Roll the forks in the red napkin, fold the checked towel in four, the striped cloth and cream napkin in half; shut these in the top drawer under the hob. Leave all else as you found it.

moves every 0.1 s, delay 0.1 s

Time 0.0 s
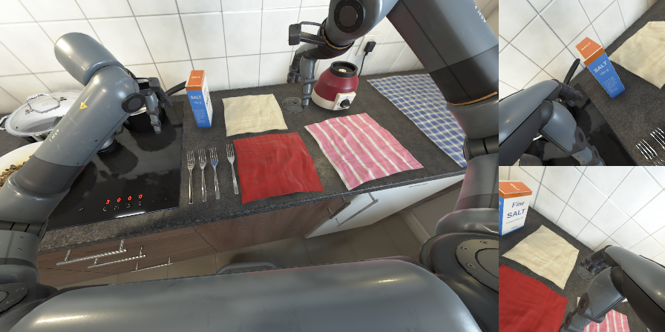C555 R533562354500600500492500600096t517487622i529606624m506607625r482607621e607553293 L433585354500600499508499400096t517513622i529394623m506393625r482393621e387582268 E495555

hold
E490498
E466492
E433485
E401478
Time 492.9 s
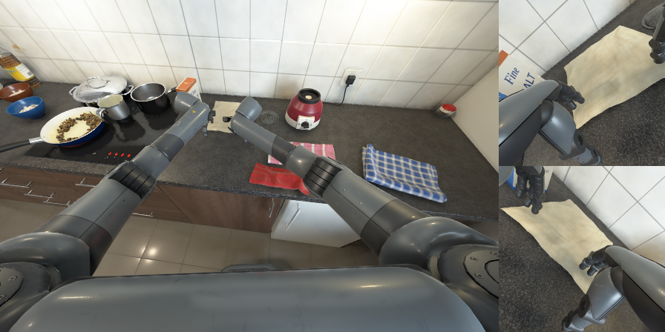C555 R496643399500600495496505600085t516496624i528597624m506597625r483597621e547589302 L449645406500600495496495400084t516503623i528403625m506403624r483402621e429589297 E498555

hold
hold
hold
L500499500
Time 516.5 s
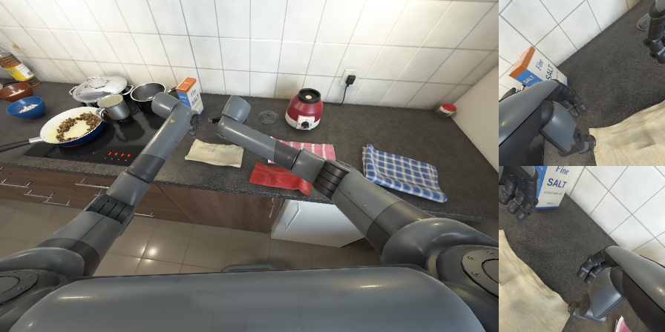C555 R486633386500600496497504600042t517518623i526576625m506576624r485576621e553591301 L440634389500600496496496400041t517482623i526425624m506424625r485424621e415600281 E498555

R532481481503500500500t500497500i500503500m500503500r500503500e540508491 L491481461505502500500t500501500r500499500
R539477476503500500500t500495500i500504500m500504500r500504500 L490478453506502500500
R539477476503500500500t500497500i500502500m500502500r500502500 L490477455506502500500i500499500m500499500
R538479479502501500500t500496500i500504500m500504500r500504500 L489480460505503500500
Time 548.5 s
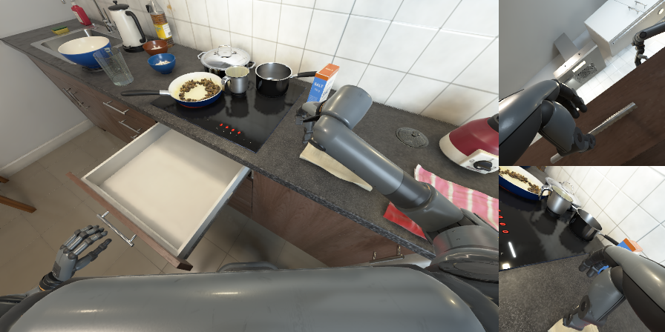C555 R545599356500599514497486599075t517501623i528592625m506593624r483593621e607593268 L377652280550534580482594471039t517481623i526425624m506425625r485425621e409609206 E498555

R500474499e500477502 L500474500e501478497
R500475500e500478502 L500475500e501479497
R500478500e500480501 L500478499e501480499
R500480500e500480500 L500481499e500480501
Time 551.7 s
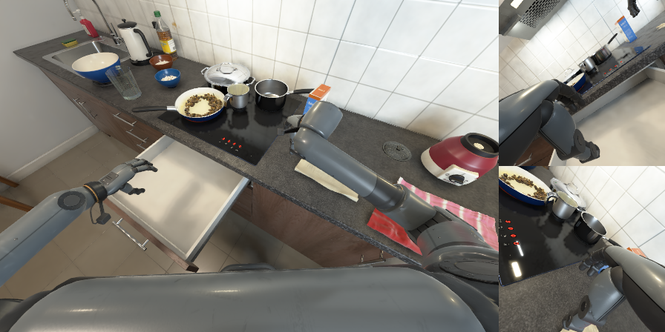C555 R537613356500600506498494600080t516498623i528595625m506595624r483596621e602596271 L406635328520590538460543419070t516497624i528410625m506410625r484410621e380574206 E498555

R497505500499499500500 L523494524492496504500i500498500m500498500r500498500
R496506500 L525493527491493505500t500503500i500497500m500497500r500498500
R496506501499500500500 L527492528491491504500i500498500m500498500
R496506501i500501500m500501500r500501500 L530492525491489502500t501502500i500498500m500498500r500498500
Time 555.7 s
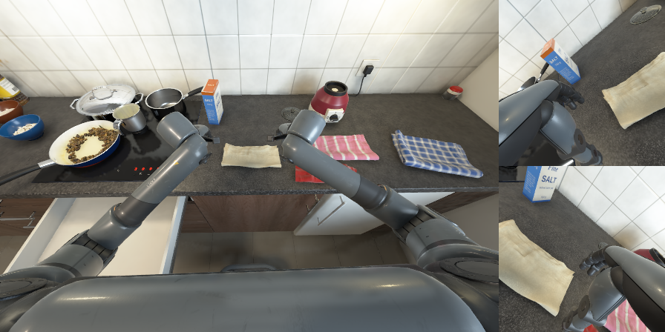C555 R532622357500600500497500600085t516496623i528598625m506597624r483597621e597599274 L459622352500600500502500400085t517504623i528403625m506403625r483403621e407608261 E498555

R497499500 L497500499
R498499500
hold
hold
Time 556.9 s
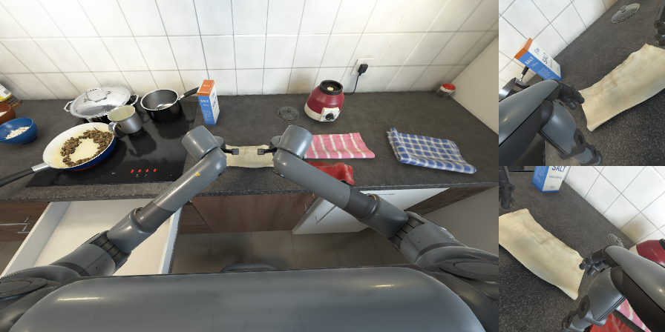C555 R525631349500600495497505600085t516496623i528598625m506597624r483597621e595603271 L472633348500600496503496400085t517504623i528403625m506403625r483403621e414611263 E498555

R492519497 L510519499
R494517498 L508518499
R496515499 L505515500
R497513499 L502512500
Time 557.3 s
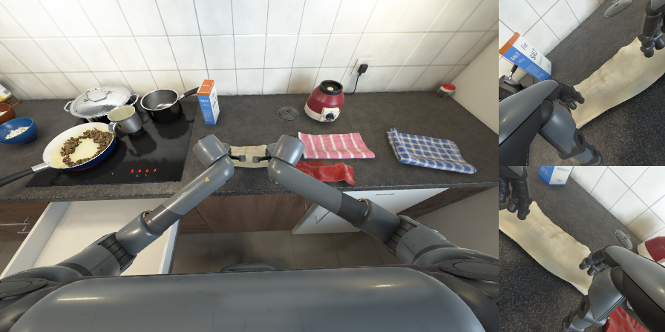C555 R522640348500600495497505600085t516496623i528598625m506597624r483597621e592605269 L477641347500600495503495400085t517504623i528403625m506403625r483403621e417613262 E498555

R499510500 L500509500
R500506500 L500507500
R500504500 L500504500
hold
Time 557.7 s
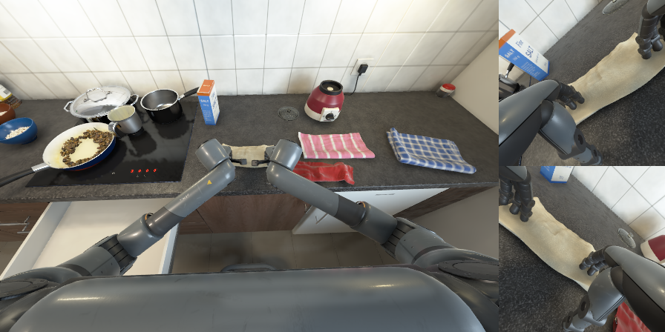C555 R522643348500600495497505600085t516496623i528598625m506597624r483597621e592606268 L477644348500600495503495400085t517504623i528403625m506403624r483403621e417613261 E498555

hold
hold
R501503496 L500502496
R501503491m500501501 L500502491
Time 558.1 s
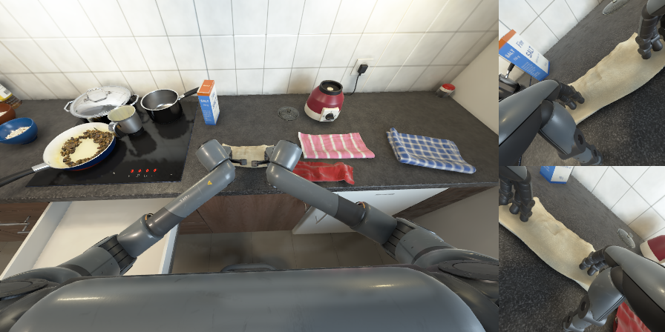C555 R522643348500600496498504600085t516496623i528598625m506597624r483597621e592606268 L477644348500600495503495400085t517504623i528403625m506402624r483403621e417614261 E498555

R501503488 L500502488
R501503486m500498501 L500502486
R501503483m500497501e506500492 L500502483e493500490
R501503480m500496501e507499491 L500502480
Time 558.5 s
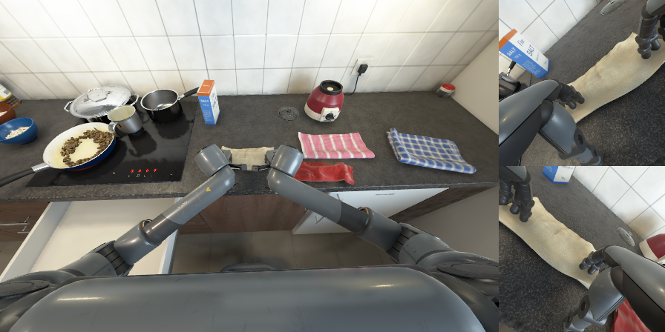C555 R522643343500600496497504600086t516496623i528598625m506601624r483597621e593607265 L477644342500600496503496400086t517504623i528403625m506401624r483403621e416614258 E498555

R501503478m500495501 L500502478m500502501
R501503477 L500502476m500503501
R501503478m500495500 L501503476
R502503480499501500500 L501503479500500500500
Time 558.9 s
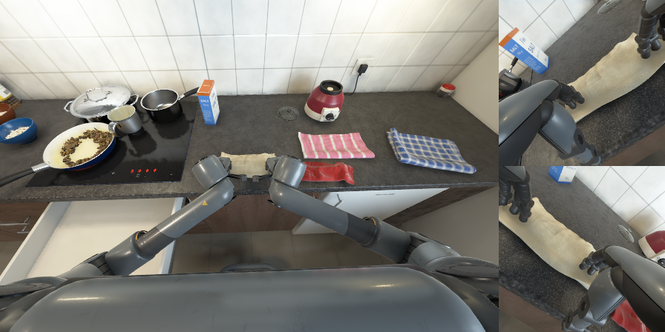C555 R522643334500600496497504600085t516496623i528598625m506599625r483597621e596607260 L477644333500600496503496400086t517504623i528403625m506401625r483403621e413615252 E498555

R501505483504501500500 L500505482505500500500m500503500
R501507485510500501500m500497501 L499507485510500501500m500503500
R501508485513500501500m500498501 L500509486513500501500m500503500
R501510486514500500500t501501500i500498500m500496501r500499500 L500510486514500500500t500499500m500502500r500501500
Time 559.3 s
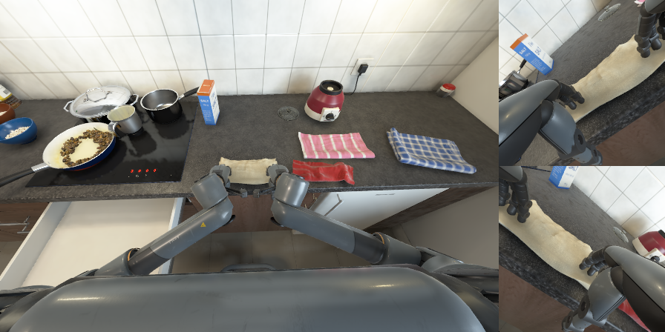C555 R522644327500600507498493600085t516496623i528598625m506597624r483597621e599607252 L477645326499600508503508400085t517504623i528403625m506402624r483403621e410615242 E498555

R501510487515500500500 L500510486515500500500i500501500m500503500
R501511487516500501500t500502500i500498500r500498500e507497476 L500510487516500500500t500498500i500503500r500502500
R500511486517500501500i500499500m500498500e506497477 L500510486516500500500t500494501i500504501r500505500e491493477
R500510486517500501500t500502500i500498500m500499500r500498500e503497479 L500509486516500501500t500497500i500502500r500502500
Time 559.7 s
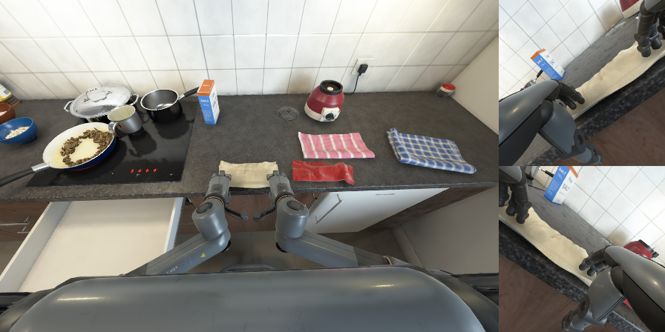C555 R522648322499594535498465594081t517498623i528595625m506596625r483596621e602606239 L477649321499594534503534406081t517502624i528404625m506403624r483405621e405612228 E498555

R501509486515500501500t500506501i500497501r500495500e502498483 L500509486516500501500t500495501i500503501r500505500
R501508487515500500500t500502500i500498500m500498500r500499500e501499487 L500509487515500500500t500488501i499508501m500504501
R500508488515500500500t500504500m500499500r500496500 L500508487514500500500t500501500i500501500m500501500r500501500
R500507490513500501500t500511501i500493501m500497500 L500507488513501500500t500492500i500506500m500504500r500501500
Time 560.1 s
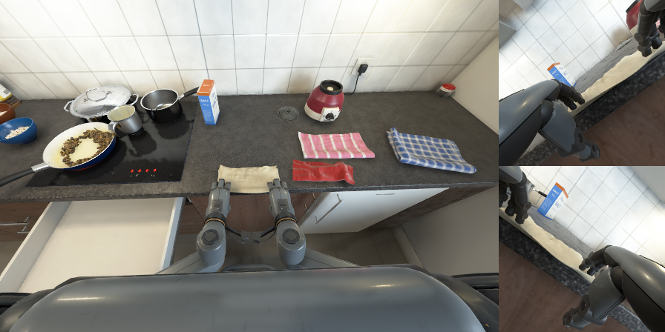C555 R523650318499585553498447585077t517502624i528594625m506596625r483593621e603605234 L477651317498585553502553415071t517493625i528406625m506405625r484410621e404611223 E498555

R500505494508500501500t500502500i500499500m500499500r500499500 L500506493508501500500t500506499i500500499m500502500r500498500
R500502498t500496500i500498500m500497500r500502500 L500503498503500500500t500499500i500502500r500502500
Rm500497500 L500502500t500506499r500498500
hold
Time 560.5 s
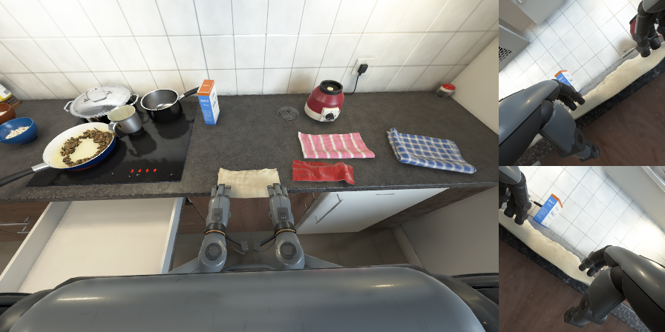C555 R522652316498579562498438579074t517504624i528593625m506595625r483592621e602606232 L477652314498578562502562422073t517495624i528406624m506406625r483409621e403610222 E498555

Ri500498500m500496500 Lm500503500
Li500503500
Ri500498500
R501501500500500500500t500501500i500497500m500496500r500498500 Lt500498500i500504500r500502500
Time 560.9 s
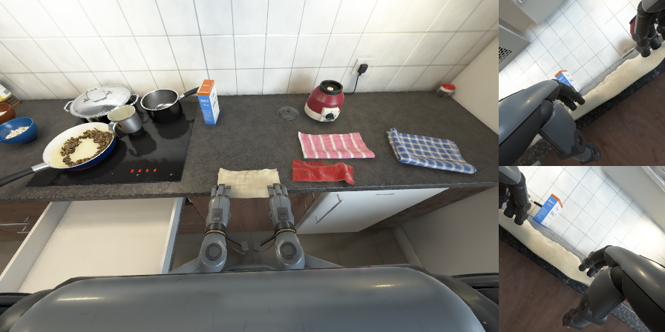C555 R522651316498579562498438579076t517501624i528593625m506593625r483593621e602606232 L477652314498578562502562422076t517499624i528406624m506406624r483407621e403610222 E498555

R501500501502500500500t500502500m500499500r501494500 L500499501502500500500t500497500i500503500m500501500r500505500
R500498502505500500500t500508501i500494501m500497500 L500497502505500500500t500491501i500506501m500503500
R500495504507500500500t500502500i500497500m500496500r500498500 L500496504506500500500t500498500i500504500m500504500r500502500
R500494504507500500500t500502500i500497500m500499500r500497500 L500495504507500500500t500496500i500504500m500502500r500503500
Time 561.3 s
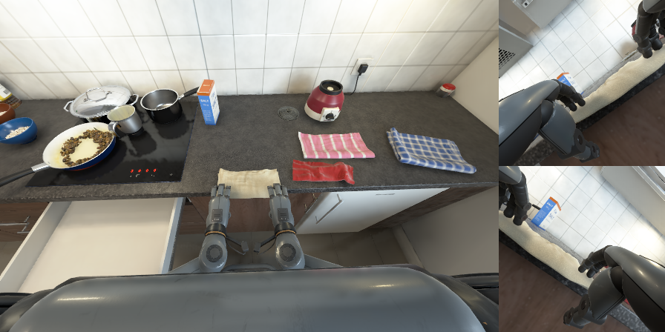C555 R522651316498575566498434575068t517505624i527588625m506591625r484587621e602606232 L477651315498575566502566425068t517494624i527411625m506408624r484412621e403610222 E498555

R500497505506500500500t500507500i500495500m500498500r500497500 L500496505507500500500t500501500i500501500m500501500r500501500
R500499506506500500500t500501499i500496500m500496500 L500499506506500500500t500497500i500504500m500505500r500504500
R500499507506500500500t500502499m500495500r500498500 L500500507506500500500
R500499507507500501500t500502499i500497500m500495500r500497500 L499500507506500500500t500497500i500505500m500505500r500505500
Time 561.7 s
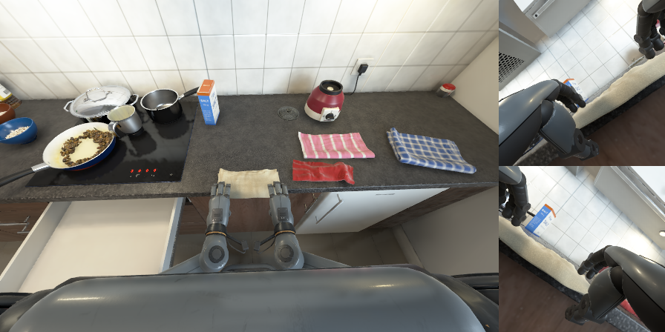C555 R523649319499569573498427569061t517509624i527584625m506587625r484585621e602606234 L477650317498569573502573432062t517492624i527415625m506412624r484415621e403610224 E498555

R500500507507500501500t500501500i500499500m500499500 L499499507506500500500t500497500m500505500
R499500507506500500500t500506500i500496500m500498500r500496500 L500499507506500501500t500497500m500501500r500504500
R499500507506500500500t500502500i500498500r500498500 L500500508506500501500t500490499i500506500m500503500r500503500
R500500507506500500500t500505500i500495500m500495500r500495500 L500500507506500500500t500498500i500504500m500504500r500504500
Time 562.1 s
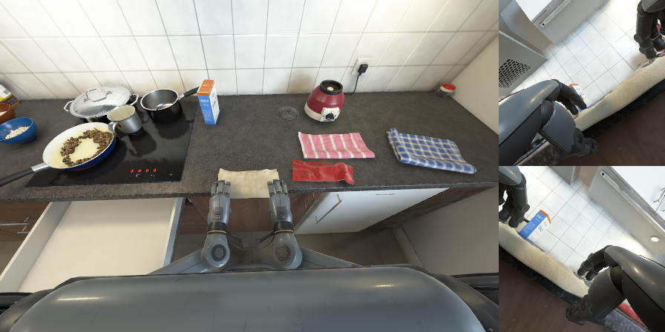C555 R522649322498561579499421561054t517512623i527581625m506584625r484581621e600608236 L477649321498561579501579439054t517488624i527418625m506416624r484419621e404611227 E498555

R500499504t500504500m500495500 L500499504504500500500t500496500i500504500m500505500r500504500
R500498500501500500500t500505500i500495500m500495500r500495500 L500498500t500497500i500504500m500505500r500505500
R500497498t500504500i500496500m500495500r500496500 L500498498t500501500m500505500
R500497498t500504500i500495500m500495500r500495500 L500497498i500505500m500505500r500505500
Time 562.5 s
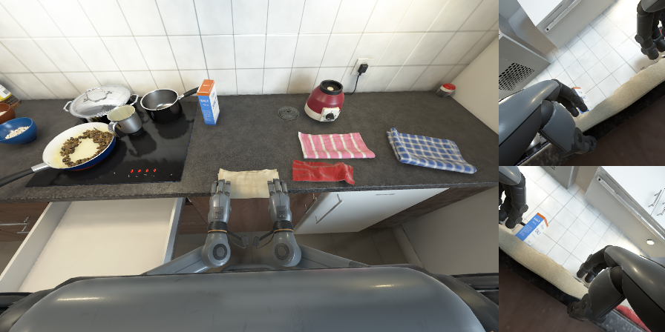C555 R522648323498557582499418557044t517516623i526576625m506578625r485576621e600608238 L477649322498558582501582442044t517484624i526424625m506422625r485424621e404612229 E498555

R500498499t500503500m500495500 L500497499m500505500
R500498499t500504500i500495500m500495500r500495500 L500498499t500496500i500502500m500501500r500504500
R500497498t500504500m500495500 L500498498t501488498i500504499m500501499r500503500
R500497498t500504500i500495500m500495500r500495500 L500497498t500496500i500504500m500504500r500504500
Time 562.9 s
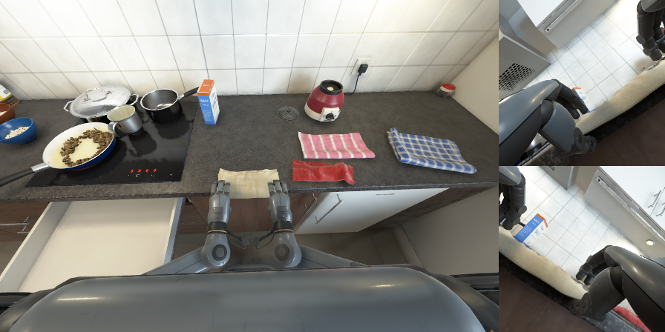C555 R522647323498558582499418558034t517521623i526571625m506572625r485571621e600608237 L477648321498558582501582442040t517484624i526428625m506427624r485429621e404612229 E498555

R501498498t500504500m500496500 L500497498t500496500i500504500
R501498498t500504500i500496500m500495500r500496500 L500498498t500498501i500503501m500504501r500505500
R500497499t500504500i500497500 L500498498t500496500i500504500m500505500
R500497499t500504500i500496500m500495500r500496500 L500498499t500496500i500505500m500505500r500505500
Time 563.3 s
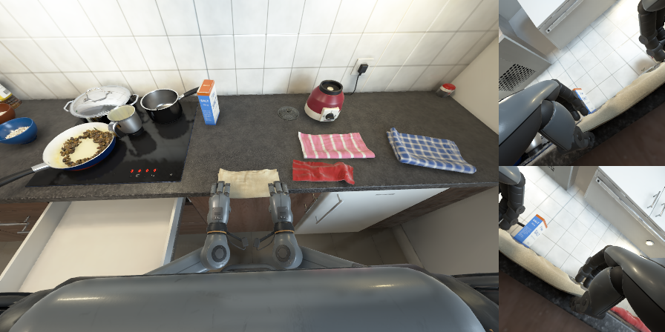C555 R522646322498558582499418558023t517526624i525565625m506566625r486566621e601607237 L477646320498558582501582442027t517477624i525433625m506432625r486435621e403611228 E498555

R500498499t500504500 L500498499t500495500i500505500m500505500
R500498498t500504500i500496500m500495500r500495500 L500497498t500494500i500505500m500505500r500504500
R500498498t500504500i500497500 Lm500505500
R500498498t500504500i500495500m500496500r500496500 L500499498t500496500i500504500m500505500r500504500
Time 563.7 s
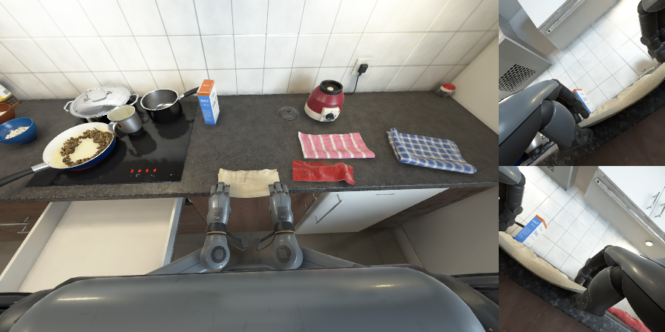C555 R523645321498558582499418558015t517530624i525562625m506561625r486561621e601607236 L477645320498558582501582442016t517471624i525439625m506438625r486439621e403611228 E498555

R500498499t500504500m500497500r500497500 L500499498t500496500i500503500m500504500
R500498499t500505500i500495500m500496500r500496500 L500498499t500496500i500505500m500505500r500505500
R500498498t500505500i499494500m500495500r501494500 L500498499t500495500i499506500m500505500r501506500
Rt500505500i499494500m500494500r501494500 L500498499t500495500i499506500m500505500r501506500
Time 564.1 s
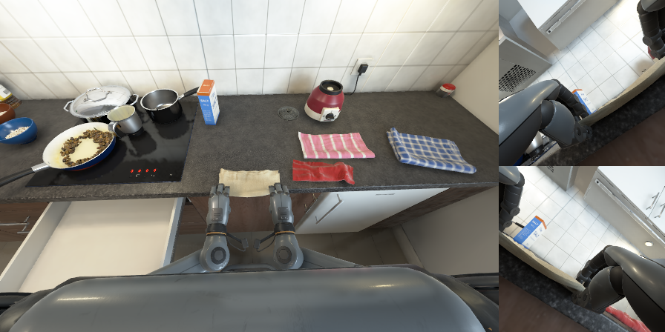C555 R523644321498558582499418558007t517534624i524557625m506557625r487557621e601607236 L477645319498558582501582442007t517467624i524443625m506443625r487443621e403611227 E498555

Rt500506500i499492499m500494500r501494500 L500499499t500495500i499506500m500506500r501506500
Rt500506500i499493499m500494500r501494499 Lt500495500i499506499m500506500r501506500
R500500500t500507499m500494499 Lt500494500m500506500
Rt500510497i500494498m500496498 Lt500495499i500504499m500502499
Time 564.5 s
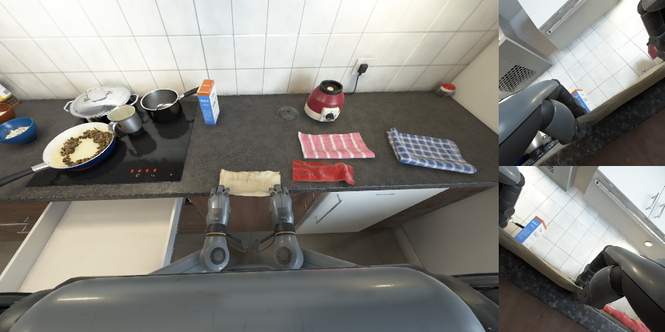C555 R522644320498558582499418558000t517535625i524551625m506552626r487549621e601607236 L477644319498558582501582442000t517464625i524448626m506449626r487451622e403611227 E498555

Rt501519493i499490496m500494496r500499500 Lt501487496i499509497m500505497
Rt503526490i499485494m500492495 Lt502479492i499514495m500507496
Rt503526490m500491496 L500500500t503474490i499516493m500509496
hold
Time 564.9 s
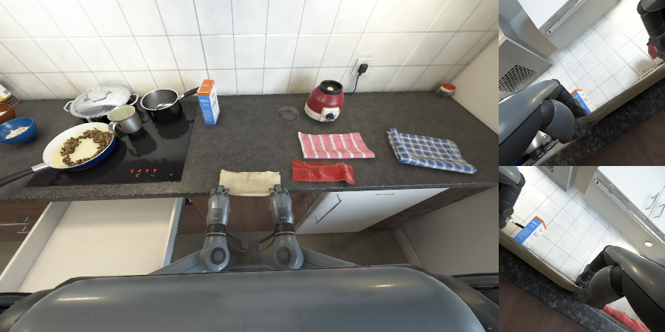C555 R522644320498558582499418558000t516536625i524551625m506552626r487548621e601607236 L477644319498558582501582442000t517464625i524449625m506450625r487452621e403611227 E498555

hold
R500500500
Rm500491495
R499500500
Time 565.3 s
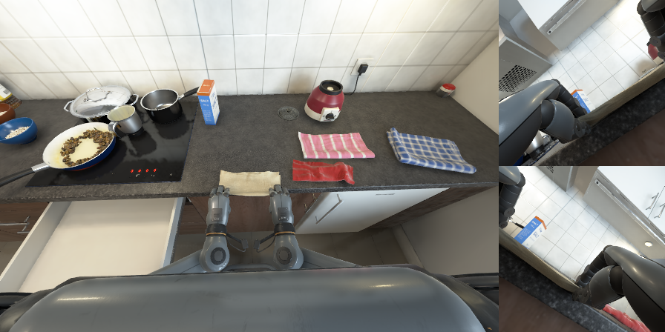C555 R522644320498558582499418558000t516536625i524550625m506552626r487548621e601607236 L477644319498558582501582442000t517463625i524448625m506450626r487452621e403611227 E498555

hold
hold
hold
hold
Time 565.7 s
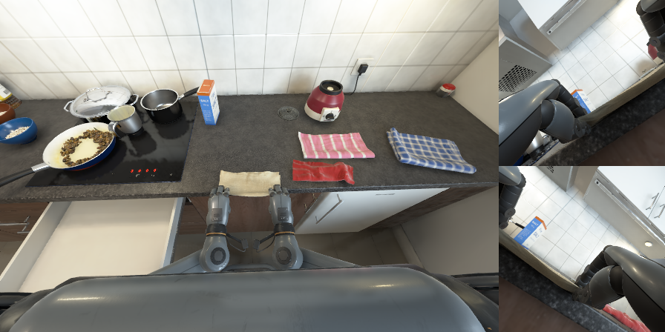C555 R522644320498558582499418558000t516536625i524550625m506552626r487548621e601607236 L477644319498558582501582442000t517463625i524448625m506450626r487452621e403611227 E498555

R500492501499500500500 L500492501499500500500
R500484502497500500500 L500484503497500500500
R500479504496500500500 L500479505497500500500
R500478505497500500500 L500477506497500500500
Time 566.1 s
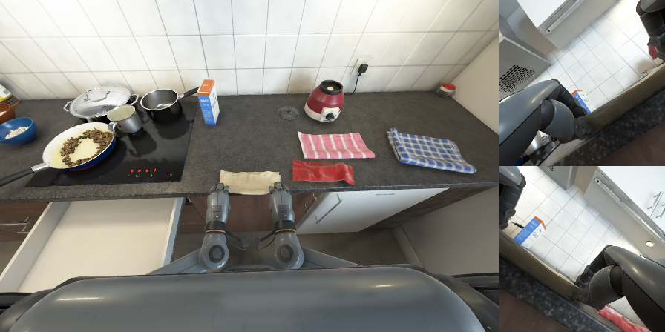C555 R522639321498560580499420560000t516536625i524550625m506552626r487548621e602606235 L477640320498560580501580440000t517463625i524448625m506450626r487452621e402610226 E498555

R500475509496500500500e505495504 L500475510496500500500
R500472514495500500500 L499472514495500500500
R500471517495500500500 L499471516494500499500
R500471518495500500500 L499471517495500499500e503503509
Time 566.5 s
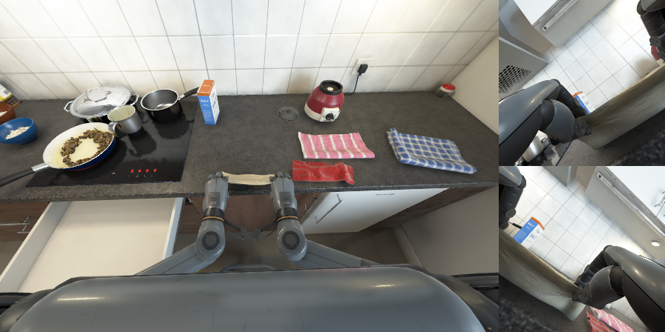C555 R522628325498565576499424565000t516536625i524550625m506552626r487548621e604604236 L477629325498565576501576435000t517463625i524448625m506450626r487452621e402610226 E498555

R500473517495500499500 L500472516496500500500t503475490e504504512
R500475516496500499500 L500474515496500500500e506505512
R500477514496500500500 L500477514496500500500e506505512
R500478513496501500500 L499477514497500500500
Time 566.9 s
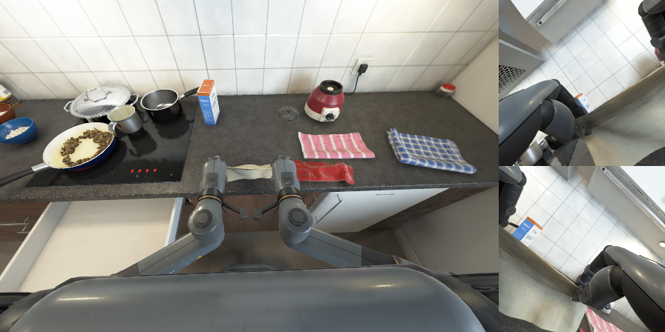C555 R522617332498571571498429571000t516536625i524550625m506552626r487548621e604605240 L477618331499571571502571429000t517463624i524448625m506450626r487452621e404611230 E498555

R500479513497501500500 L499479513497500500500
R499482512497500500500e497500515 L499482512497500500500
R500489507e500499511 L500489507
Re500500504
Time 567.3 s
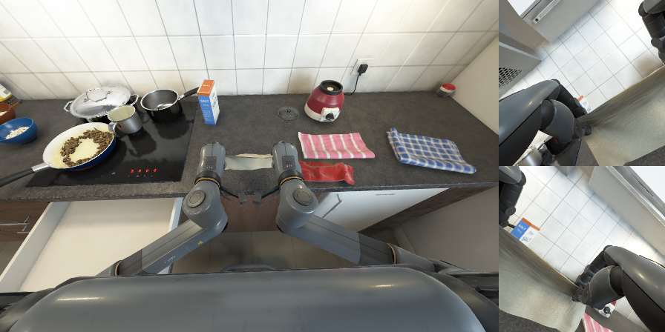C555 R522609338498574567498433574000t516536625i524550625m506552626r487548621e602606246 L477610337499574567502567426000t517463624i524448625m506450626r487452621e406613236 E498555

hold
R500500499500500500500
hold
L500501501499500500500
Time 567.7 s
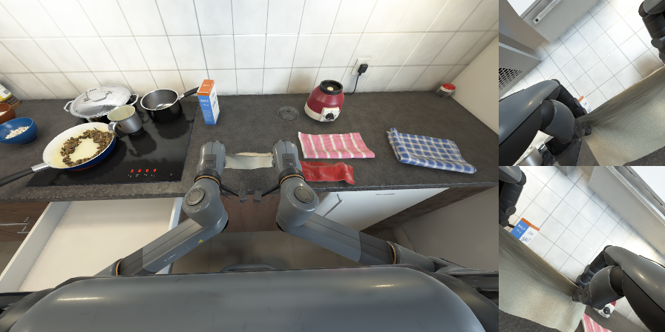C555 R522608338498574567498433574000t516536625i524550625m506552626r487548621e602606247 L477609337499574567502567426000t517463624i524448625m506450626r487452621e407613237 E498555

hold
hold
hold
L499499499
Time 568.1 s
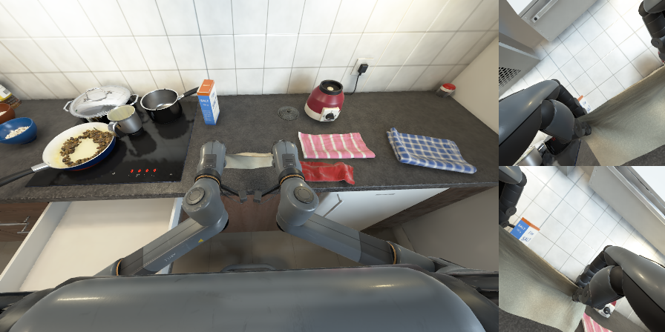C555 R522608338498574567498433574000t516536625i524550625m506552626r487548621e602606247 L477609337499574567502567426000t517463624i524448625m506450626r487452621e407613237 E498555

hold
hold
hold
hold
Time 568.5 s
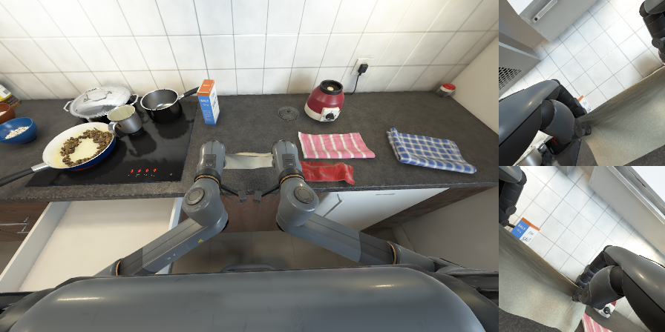C555 R522608338498574567498433574000t516536625i524550625m506552626r487548621e602606247 L477609337499574567502567426000t517463624i524448625m506450626r487452621e407613237 E498555

L500500500
hold
B500500504
B500500511
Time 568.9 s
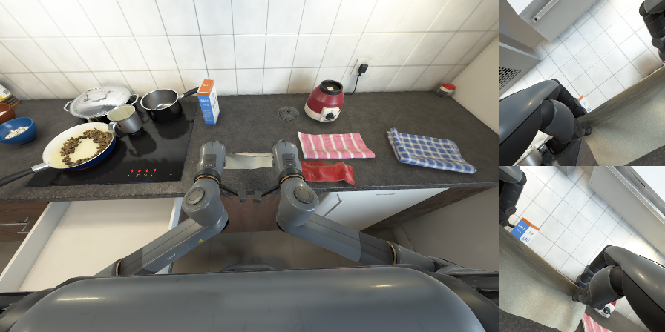C555 R522608338498574567498433574000t516536625i524550625m506552626r487548621e602606247 L477609337499574567502567426000t517463624i524448625m506450626r487452621e407613237 E498555

B500500520
R499499500 L499500500 B500500528
B500500536
R499500500 B500500543
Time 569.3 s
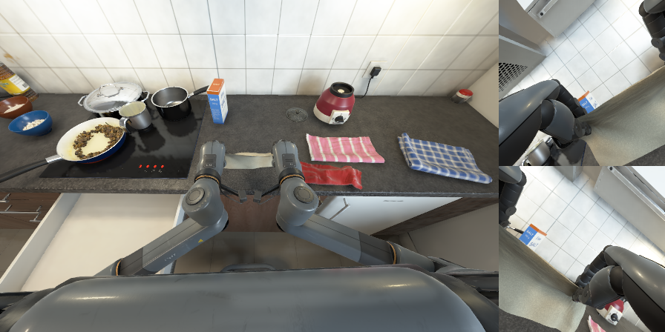C555 R522608338498574567498433574000t516536625i524550625m506551626r487548621e602606246 L477609337499574567502567426000t517463624i524448625m506450626r487452621e407613238 E498555

B500500549
R499500500 L499500499 B500500554
B500500560
L499500500500499500500 B500500566
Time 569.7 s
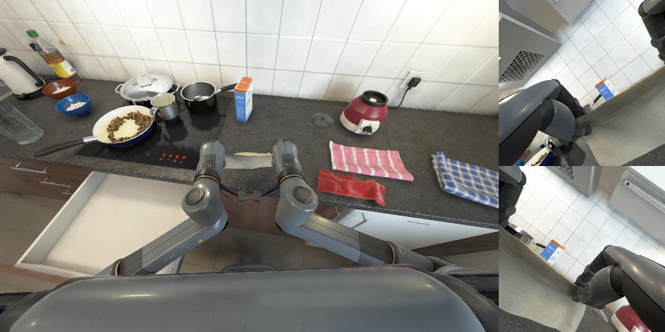C555 R521608338498574567498433574000t516536625i524550625m506551626r487548621e602606245 L477609337499574567502567426000t517463624i524448625m506450626r487452621e407613239 E498555

B500500571
B500500575
B500500578
B500500580
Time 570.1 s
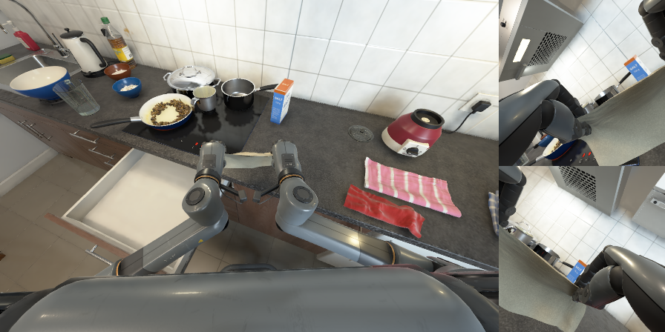C555 R521608338498574567498433574000t516536625i524550625m506551626r487548621e602606244 L476609337498575567502567426000t517463624i524448625m506450626r487452621e407614240 E498555

B500500582
B500500583
R500500500500499500500 B500500584
B500500584
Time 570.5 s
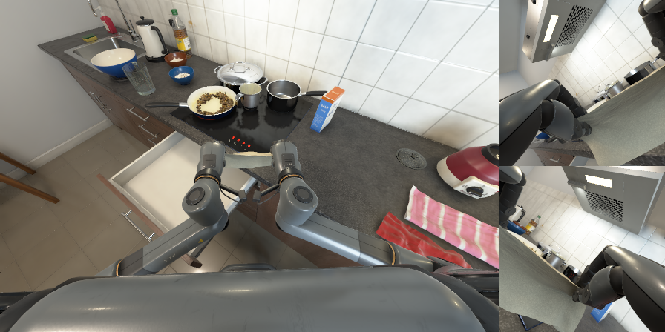C555 R521608338498574567498433574000t516536625i524550625m506551626r487548621e602606244 L477609337498575567502567425000t517463624i524448625m506450626r487452621e407614240 E498555

B500500582
B500500580
B500500577
B500500574
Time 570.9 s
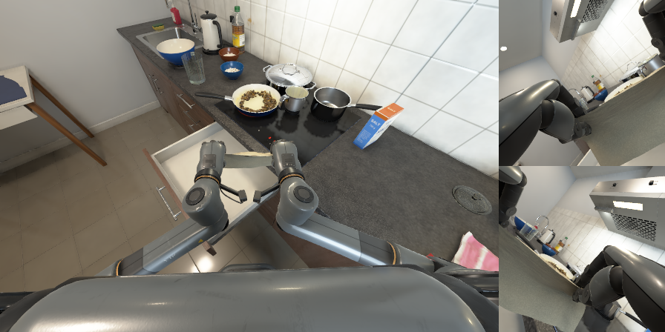C555 R521608338498574567498433574000t516536625i524550625m506551626r487548621e602606247 L477609337498575567502567425000t517463624i524448625m506451626r487452621e407614237 E498555

B500500569
B500500564
B500500558
B500500552
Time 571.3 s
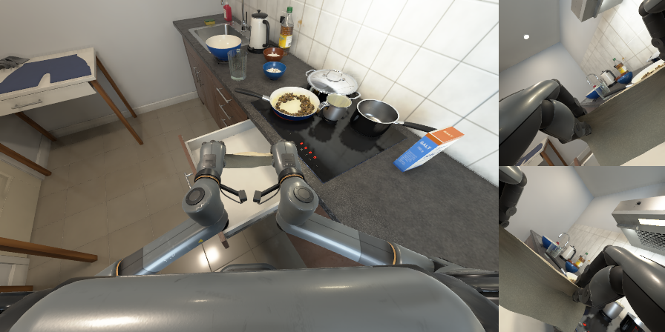C555 R521608338498574567498433574000t516536625i524550625m506551625r487548621e602606245 L477609337498575567502567426000t517463624i524448625m506451626r487452621e407614239 E498555

B500500546
B500500539
B500500532
R501500500 L501499500 B500500524
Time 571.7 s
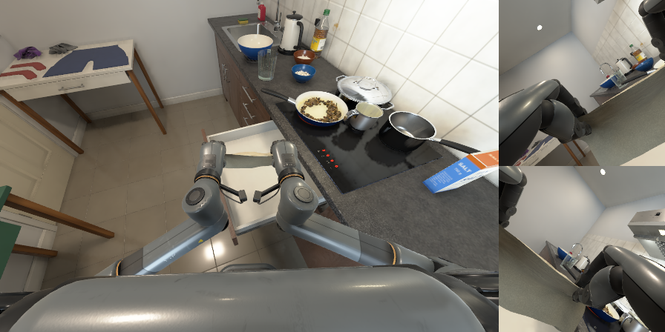C555 R521608338498574567498433574000t516536625i524550625m506551625r487548621e602606246 L477609337498575567502567426000t517463624i524448625m506451625r487452621e407614238 E498555

R502500500500501500500 B500500516
L501500500 B500500508
B504500502
B517500500
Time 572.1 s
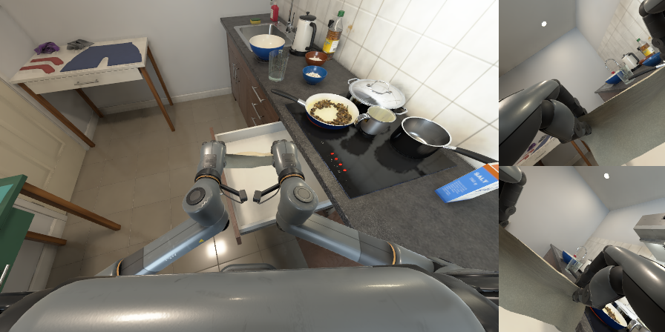C555 R522608338498574567498433574000t516536625i524550625m506551625r487548621e602606247 L477609337498575567502567426000t517463624i524448625m506451625r487452621e407614237 E498555

B532500499
B541500499
R500503507 B539500500
B527500500
